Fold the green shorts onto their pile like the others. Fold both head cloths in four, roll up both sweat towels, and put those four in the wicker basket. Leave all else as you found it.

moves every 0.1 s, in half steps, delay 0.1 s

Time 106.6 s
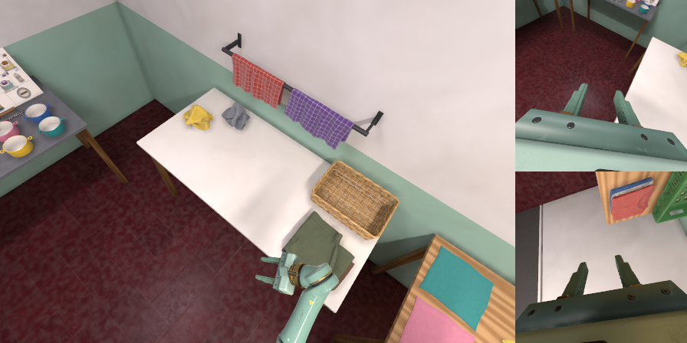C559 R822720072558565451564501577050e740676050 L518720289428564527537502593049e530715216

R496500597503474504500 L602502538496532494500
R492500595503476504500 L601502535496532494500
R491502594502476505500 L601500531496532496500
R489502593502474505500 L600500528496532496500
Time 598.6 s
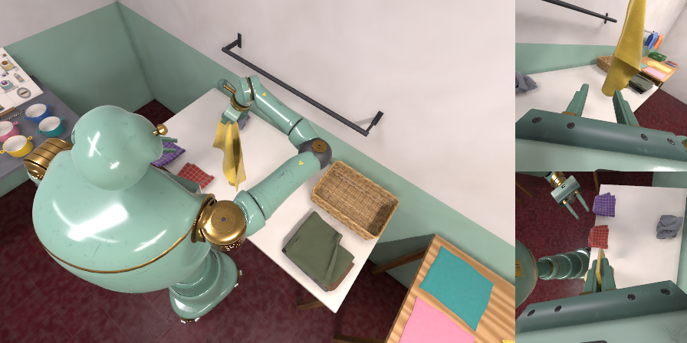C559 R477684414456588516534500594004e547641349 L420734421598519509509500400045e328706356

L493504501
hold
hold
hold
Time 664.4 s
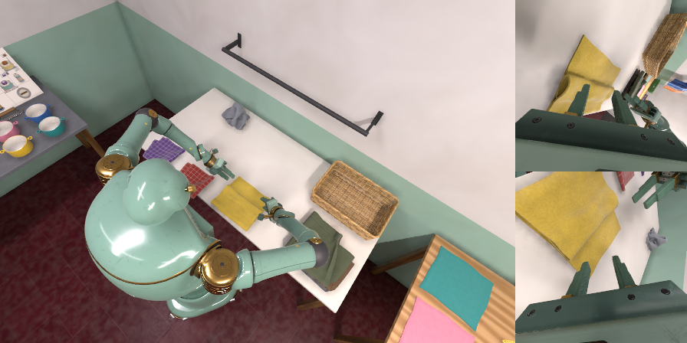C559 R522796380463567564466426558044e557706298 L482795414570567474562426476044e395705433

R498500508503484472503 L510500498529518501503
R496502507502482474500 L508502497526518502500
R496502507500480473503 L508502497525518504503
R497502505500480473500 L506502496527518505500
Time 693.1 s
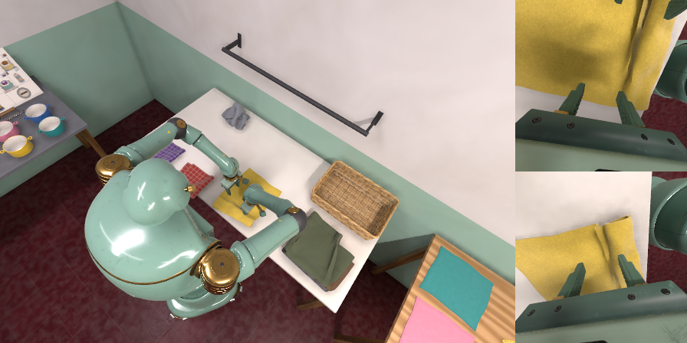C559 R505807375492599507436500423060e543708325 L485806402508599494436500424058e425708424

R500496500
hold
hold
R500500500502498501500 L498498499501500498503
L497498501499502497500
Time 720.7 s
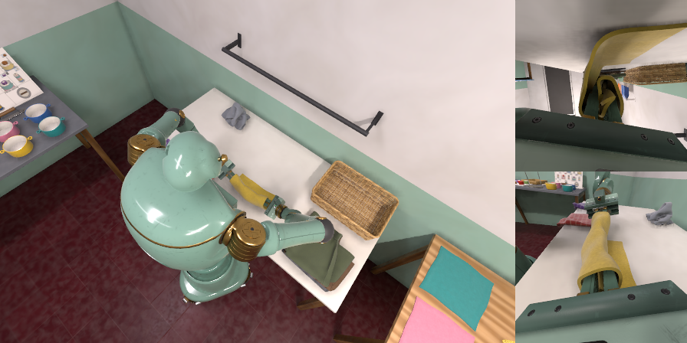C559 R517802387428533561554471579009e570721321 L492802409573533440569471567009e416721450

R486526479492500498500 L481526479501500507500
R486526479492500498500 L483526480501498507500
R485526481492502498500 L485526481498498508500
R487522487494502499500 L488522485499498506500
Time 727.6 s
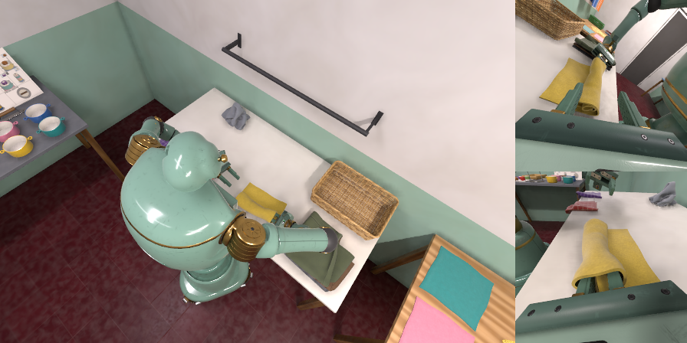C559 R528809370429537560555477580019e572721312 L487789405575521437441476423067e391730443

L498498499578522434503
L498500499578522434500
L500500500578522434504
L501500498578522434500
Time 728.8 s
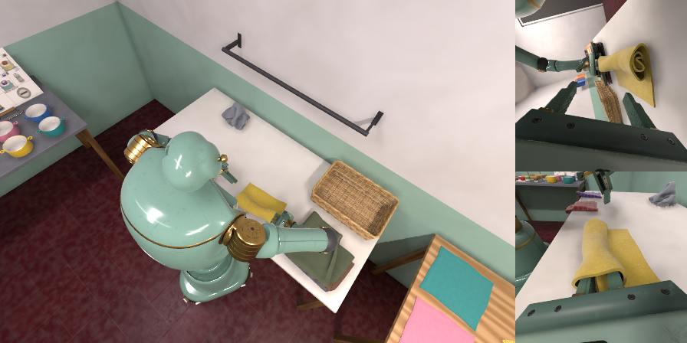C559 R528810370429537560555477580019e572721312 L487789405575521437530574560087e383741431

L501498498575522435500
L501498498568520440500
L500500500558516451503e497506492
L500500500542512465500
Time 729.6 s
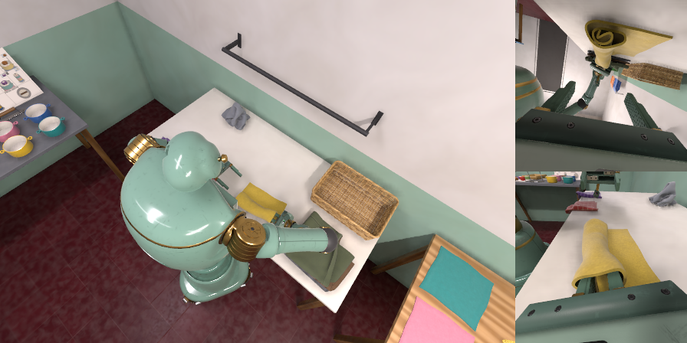C559 R528809370429537560555477580019e572721312 L487789405575520437565499576090e382744427

L504500496
L507504490501500503500
L514512482503500504500
L520520474503500504503
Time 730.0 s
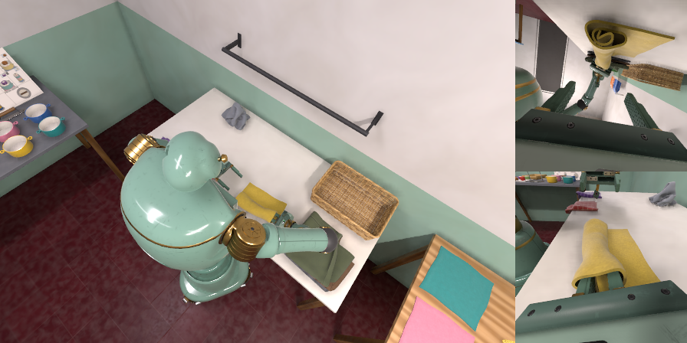C559 R528809370429537560555477580019e572721312 L489790403574522437565500576090e384745427

L523528471504500504500
L524530470504500504500
L524534470506500505500
L523536471505498507500
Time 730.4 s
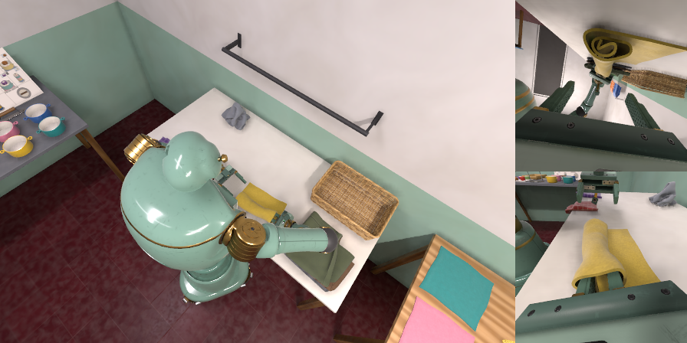C559 R528810370429537560555477580019e572721312 L494796397574526437565500576093e388748425

L522538473
L521540477504500504500
L518542478504500504500
L517544480504500504500
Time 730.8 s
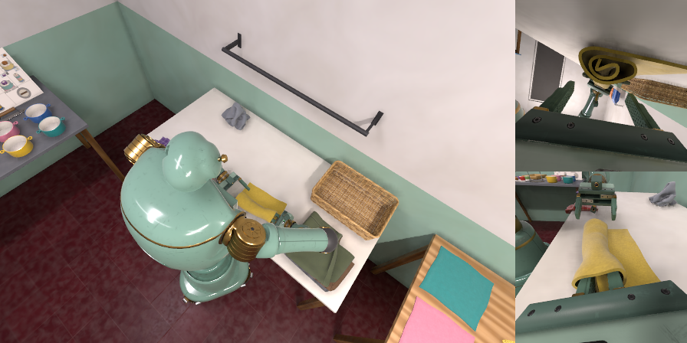C559 R528809370429537560555477580019e572721312 L499806391573531439564500576093e396753421

L513542487
L508536493503500504500
L504528496503500504500
L501516498
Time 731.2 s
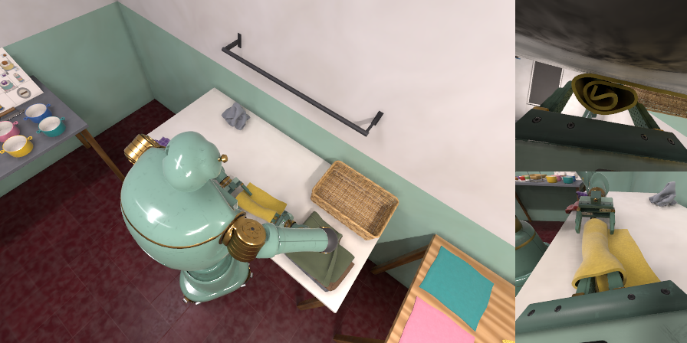C559 R528809370429537560555477580019e572721312 L502814388572533439565500576093e401756418

L500508500
L500502500
hold
L500498500502500501489
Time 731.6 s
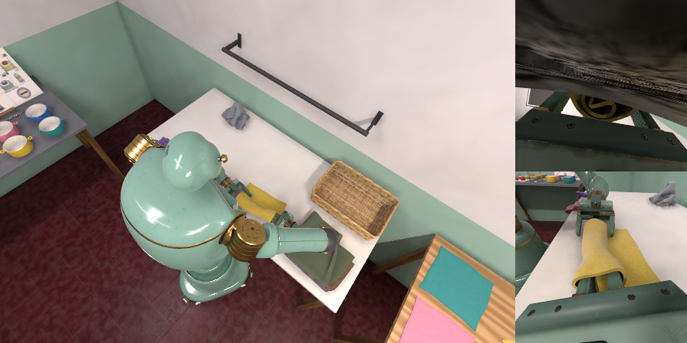C559 R528809370429537560555477580019e572721312 L502815388572534439565500576093e401756417

hold
L498500499
hold
L498498499500500500488
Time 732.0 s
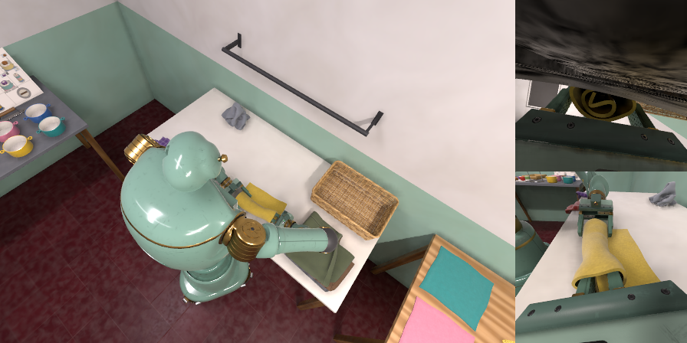C559 R528810370429537560555477580019e572721312 L502815388572535439565500576082e401756417

L498498499
L499498497
hold
hold
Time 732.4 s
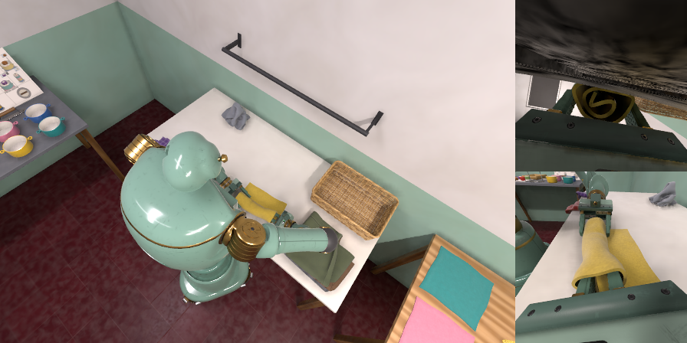C559 R528809370429537560555477580019e572721312 L501815388572535440565500576070e401756418

L498500499500500500490
L498500499500500500490
L498498499500500500497
hold
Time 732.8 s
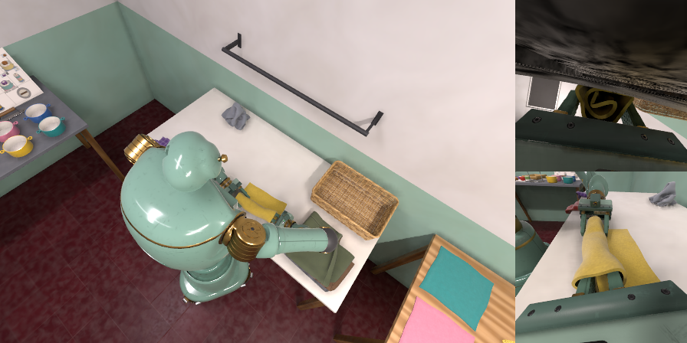C559 R528809370429537560555477580019e572721312 L501815388572535440565500576057e401756417

hold
L500500500500500500490
hold
L498498499
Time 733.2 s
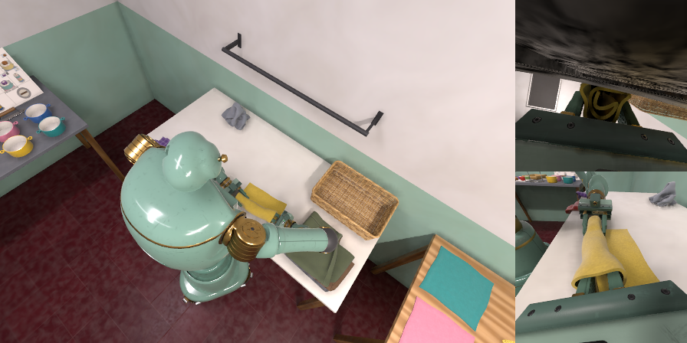C559 R528809370429537560555477580019e572721312 L501815388572535440565500576047e401756418

hold
hold
L501500498500500500490
hold
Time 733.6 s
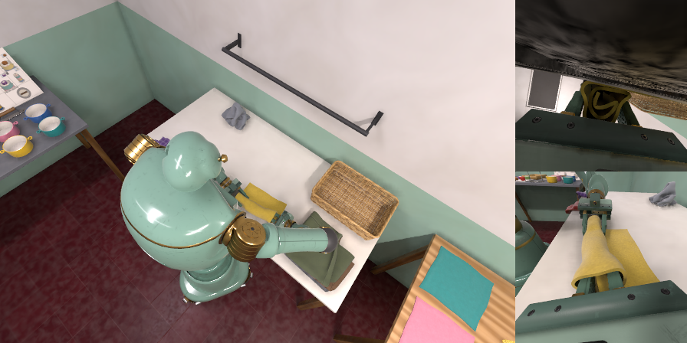C559 R528809370429537560555477580019e572721312 L501815388572535440565500576037e401756418

L498498499
L498498499500500500490
hold
L498498499500500500490
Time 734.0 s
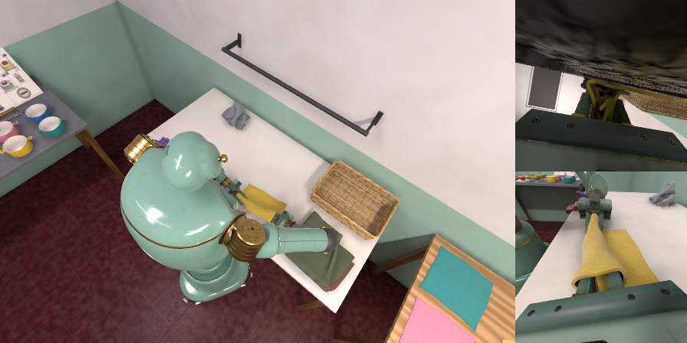C559 R528809370429537560555477580019e572721312 L501815387572535439565500576028e400756418

L498498499500500500490
L498500499
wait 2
L500500500500500500496
L498500499500500500509
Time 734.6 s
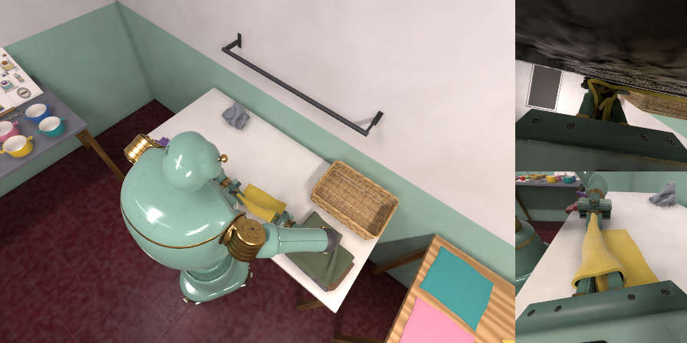C559 R528809370429537560555477580019e572721312 L501815387572535440565500576020e400756418

hold
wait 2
R500500500
R500502500500500500497 L499500502500500500504
R498506499 L496498503
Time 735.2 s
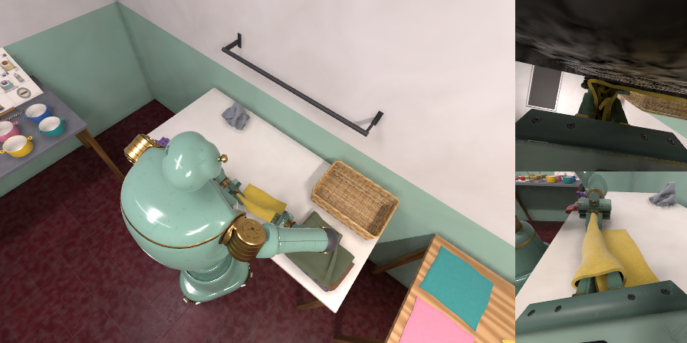C559 R528810370429537560555477580019e572721312 L501815387572535440564500576022e400756418

R498508499 L494498504500500500505
R499508497 L491500509
R501508498 L489500512
R501508498 L483500516
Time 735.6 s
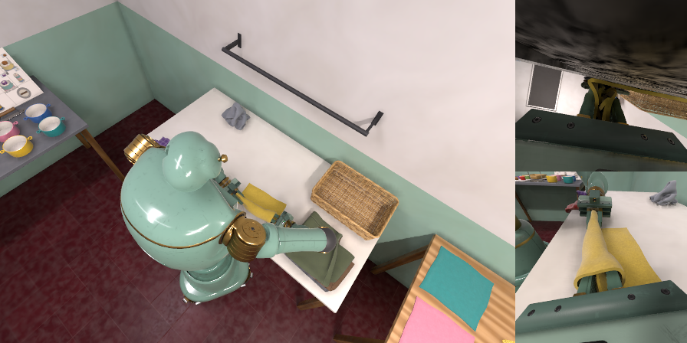C559 R528812370429537560555477580016e571723312 L499814389572534440564500577019e399755418

R499506497 L478500520
R499504497 L477498524
R499504497500500500503 L474498525
L474500525
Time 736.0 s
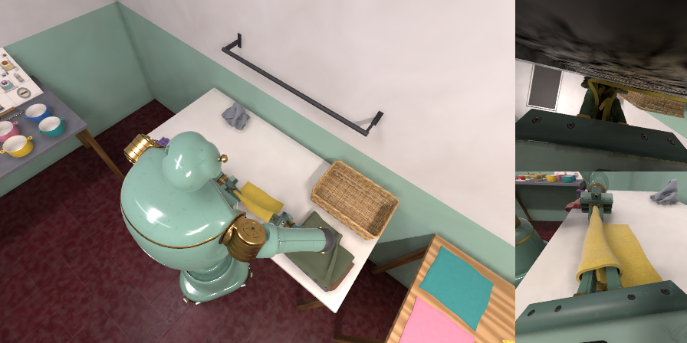C559 R528813370429537560555477580016e570724313 L495814393572535440564500576019e395754420

R501500498 L476500521
R501500498500500500497 L478500522
L478498522
L480498517
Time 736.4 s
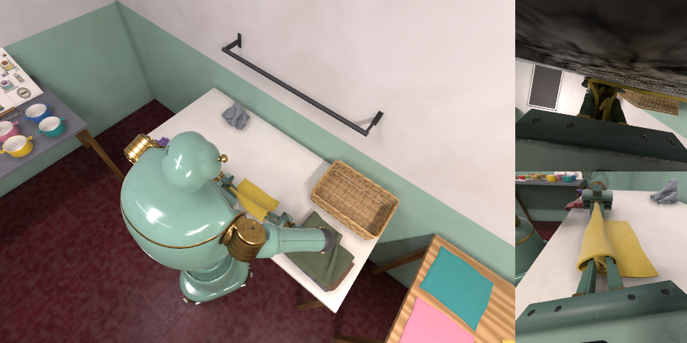C559 R528813369429537560555477580016e570724313 L490814398572534440564500577019e393753421

L484500514
L490500511
L495500506
L496500503
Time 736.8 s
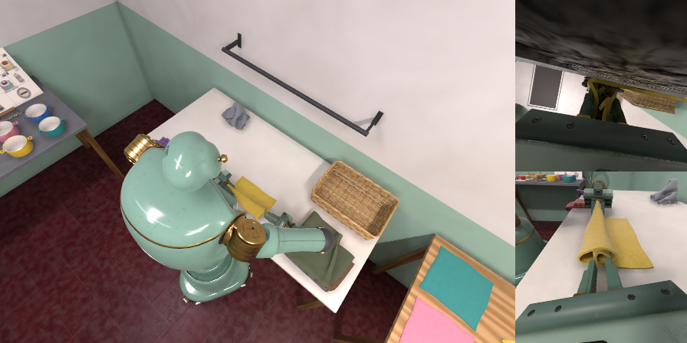C559 R528813369429537560555478580016e570724313 L487814401572534440564500576019e391751422

hold
hold
hold
hold
R500490500500500500503
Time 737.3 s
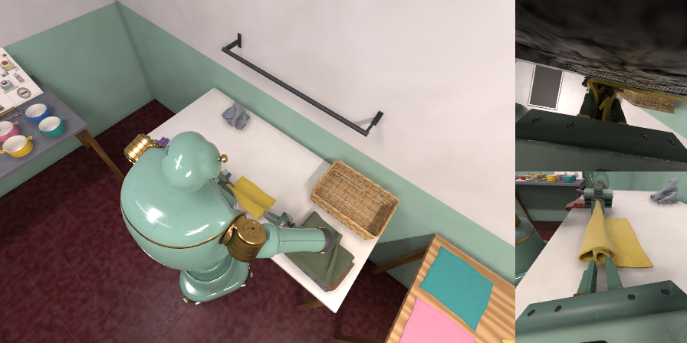C559 R528813369429537560555478580016e570724313 L487814401572534440564500576019e390751422

R499478502502500501507
R497464501
R496454500503500504512
R495450502505500507500
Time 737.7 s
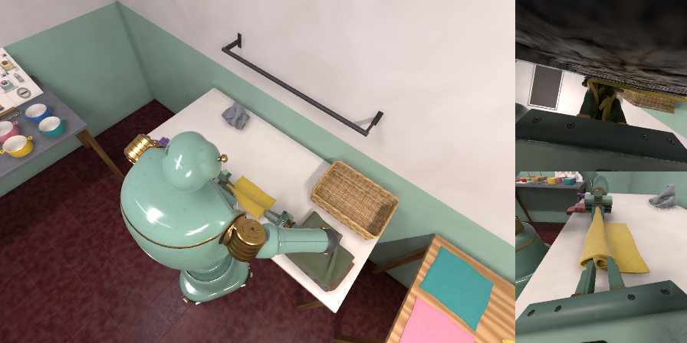C559 R527806370428535560556477580028e573719310 L487814401572534440564500576019e390751422

R492450507507500508505
R482452513507500508500
R472454520509500509505
R464458527508498511500
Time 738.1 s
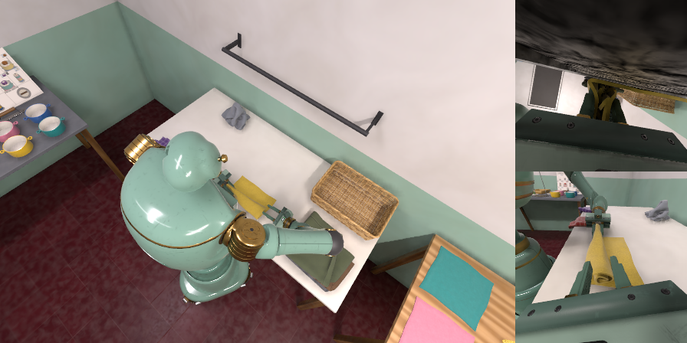C559 R524795372427528562557476578038e575715308 L487814401572534440564500576019e390751422

R463464528506498510500
R470474523505500507500
R479486514505500503500
R490494506512498495500
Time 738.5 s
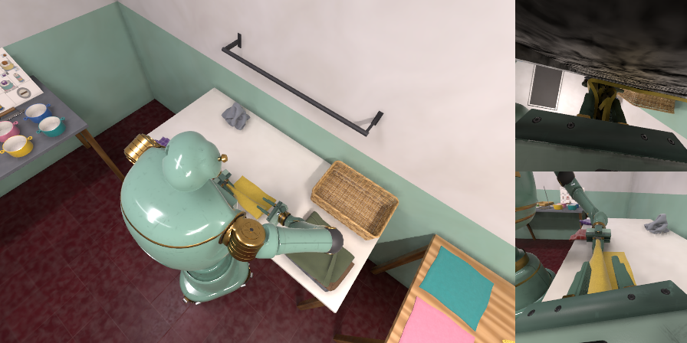C559 R517790377425521563558476578038e574715310 L487814401572534440564500576019e390751422

R497496501519496485505
R500498500535490471500
R500500500551486456503
R501502498566482446500
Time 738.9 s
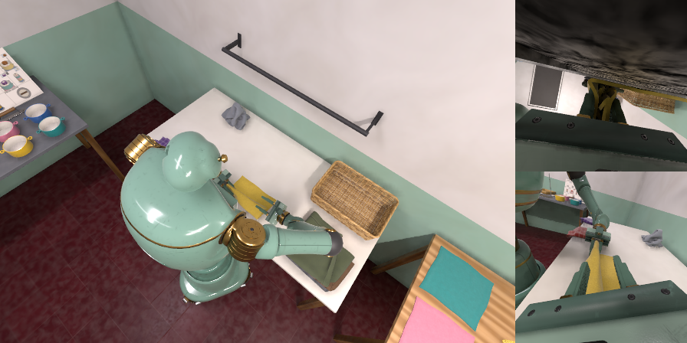C559 R517789378425521563544445571046e574717307 L487814401572534440564500576019e390751422

R499500497574480439504
R498500499577478436500
R500498500578478434503
R500498500578480434500
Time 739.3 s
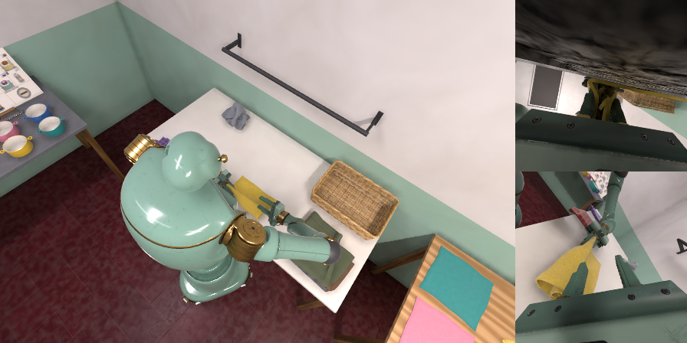C559 R517789378425520563496404527053e572721301 L487814401572534440564500576019e390751422

R498500499578480434503
R498500499578478434500
R500500500578478434503
R501500498578478434500
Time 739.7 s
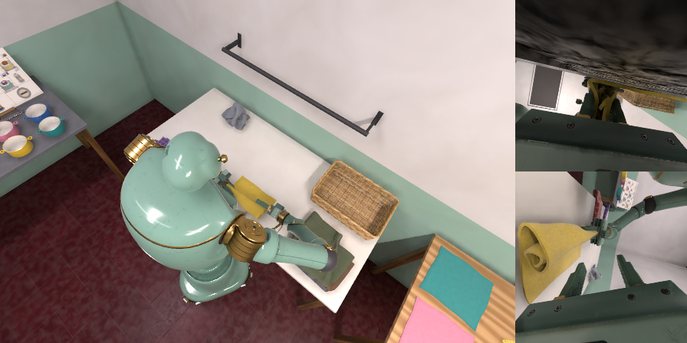C559 R517790378425520563450421466059e570725295 L487814401572534440564500576019e390751422

R501500498578480434504
R500498500578480434500
R498498499578478434503e493510487
R498500499577478436500
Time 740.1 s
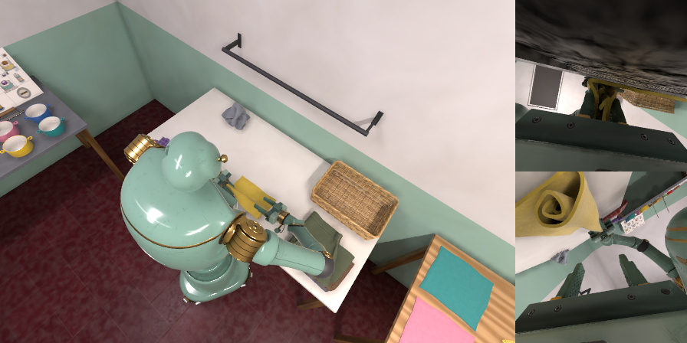C559 R517789378425521563434487426066e568728291 L487814401572534440564500576019e390751422

R500500500577480436503
R500500500578480434500
R498500499578478434504
R498498499578478434500
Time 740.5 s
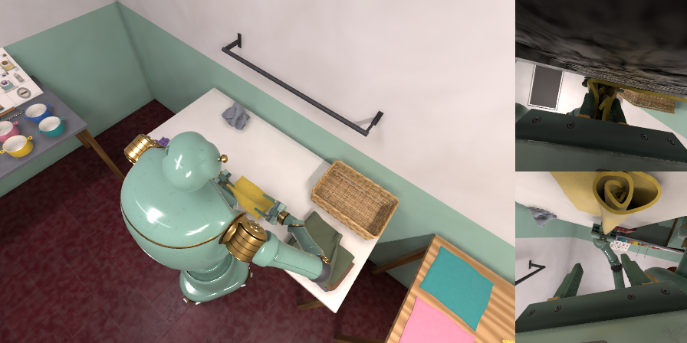C559 R517790378425521563454553428073e566731289 L487814401572534440564500576019e390751422

R500498500578480434503
R500500500577480436500
R498500499577478436503
R498500499578478434500
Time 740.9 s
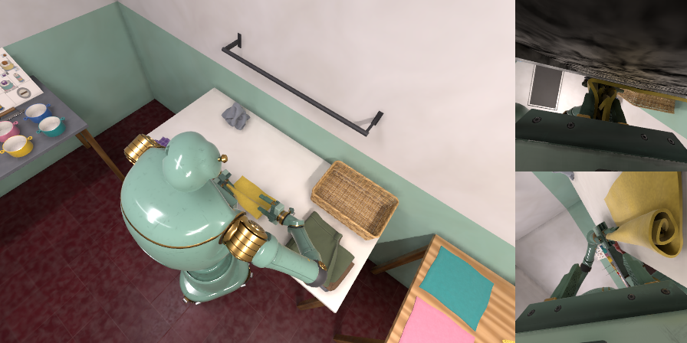C559 R517789378425521563509597479079e562735285 L487814401572534440564500576019e390751422

R500500500578478434504
R500500500578478434500
R500500500580478435503e488510494
R500500500579478437500
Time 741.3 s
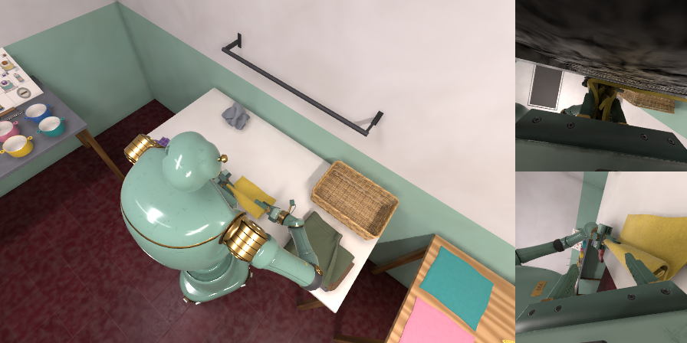C559 R517789378425521563550580533086e559738283 L487814401572534440564500576019e390751422

R499498502576480438503
R498498499569482443500
R498500499559484449500
R500500500542488465500
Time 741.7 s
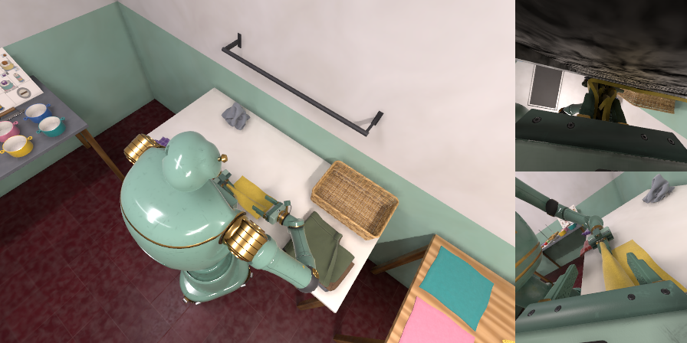C559 R517790378425521563566515574089e555741281 L487814401572534440564500576019e390751422

R500500500524492479500
R496506503510498489500
R492516503502500496503
R489530504496500496500
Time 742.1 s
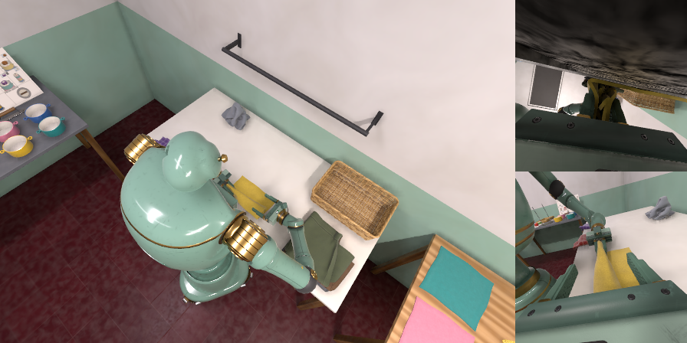C559 R516791378425522563564499577092e554742282 L487814401572534440564500576019e390751422

R486542506494500495500
R486548506493500492500
R487550507493500492500
R489552508495500493500
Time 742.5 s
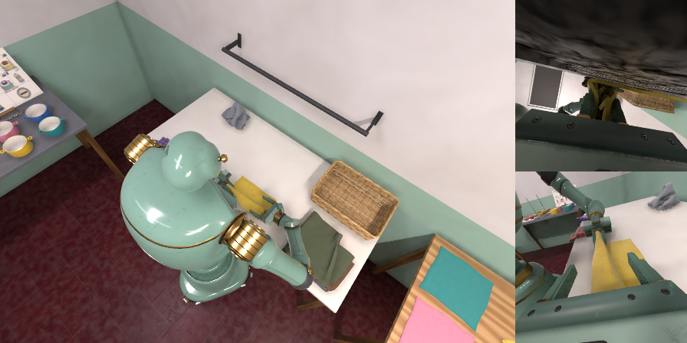C559 R514800379426528562564500577092e552745284 L487814401572534440564500576019e390751422

R490552506496500494500
R494550504496500496500
R497548501496500496500
R497536501
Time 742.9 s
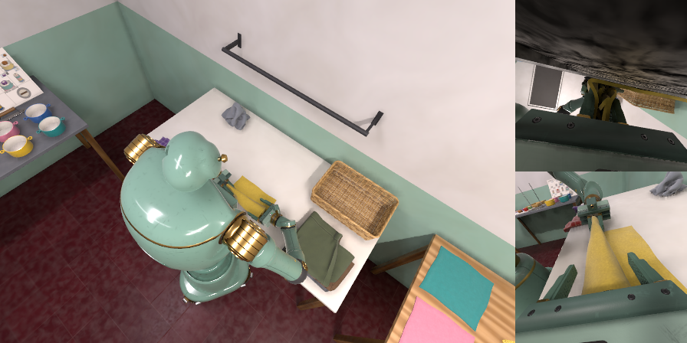C559 R512813381427533560564500577092e548750291 L487814401572534440564500576019e390751422

R498522499497502496500
R501510498
hold
hold
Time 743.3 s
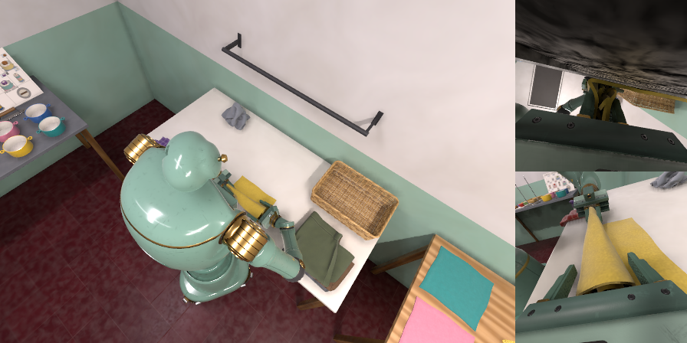C559 R512816380428534561564500576092e547751292 L487814401572534440564500576019e390751422

hold
R500498500500500500489
hold
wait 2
R500500500500500500490
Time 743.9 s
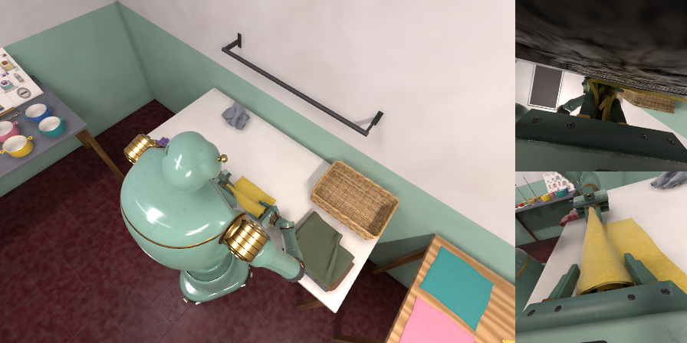C559 R512816381428534561564500576081e547751292 L487814401572534440564500576019e390751422

R500498500500500500490
R500498500500500500497
hold
hold
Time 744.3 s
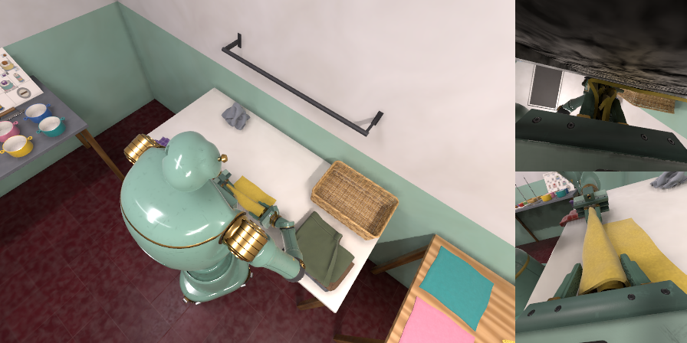C559 R512816381428534561564500576068e547751292 L487814401572534440564500576019e390751422

hold
R500498500500500500490
hold
R500500500500500500497
hold
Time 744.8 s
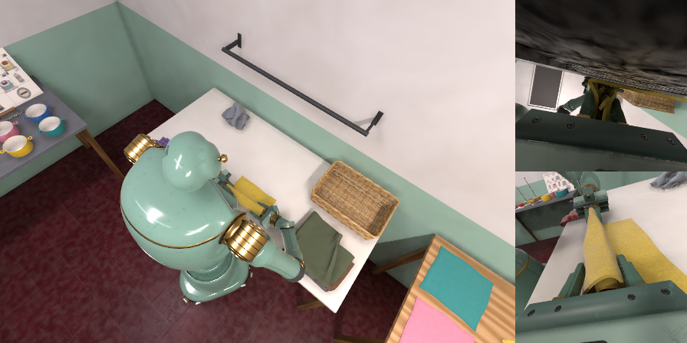C559 R512816381428534561564500576055e547751292 L487814401572534440564500576019e390751422

R500498500500500500490
hold
hold
hold
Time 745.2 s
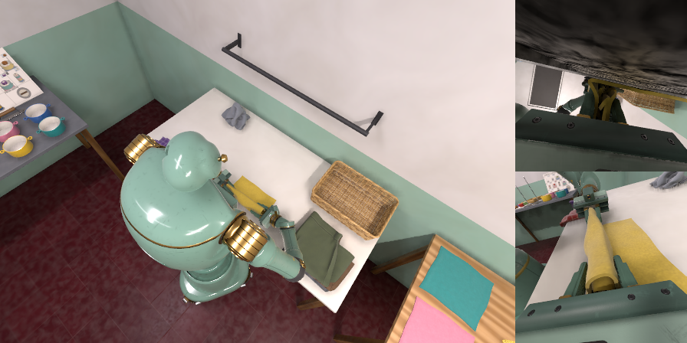C559 R512816381428534561564500576045e547751292 L487814401572534440564500576019e390751422

R500498500500500500490
hold
hold
hold
R500500500500500500490
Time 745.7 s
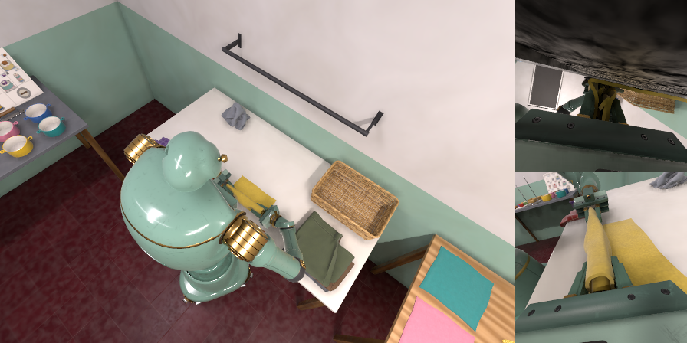C559 R512815381428534561564500577036e547751292 L487814401572534440564500576019e390751422

R500500500500500500490
hold
hold
R500498500500500500493
hold
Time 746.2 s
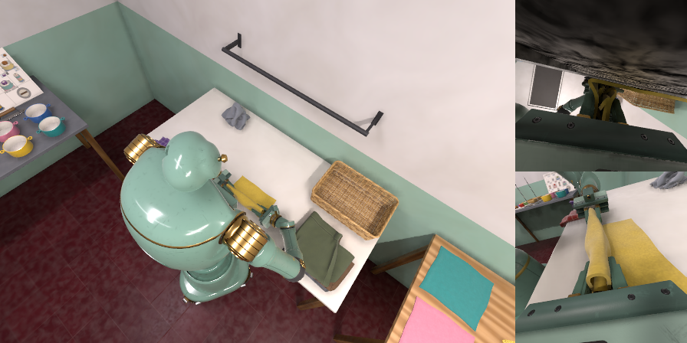C559 R512815381428534561564500577022e547751292 L487814401572534440564500576019e390751422

R500500500
hold
R500500500500500500492
hold
hold
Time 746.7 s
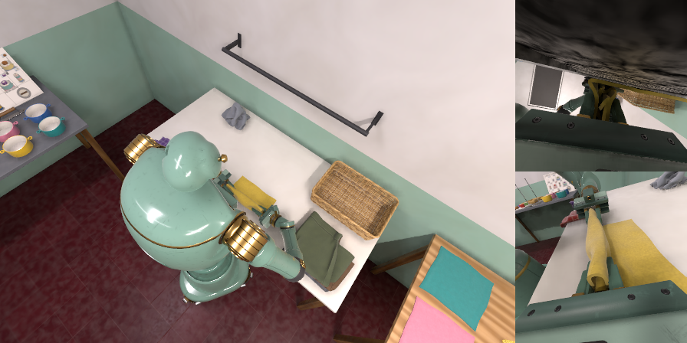C559 R512815381428534560564500577019e547751292 L487814401572534440564500576019e390751422

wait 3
R502496501 L502494501498500499500
R504490502500500500504 L503488504498500499504
R504480504502500501500 L505480507499500497500
R505470507504500502500 L508472511497500496500
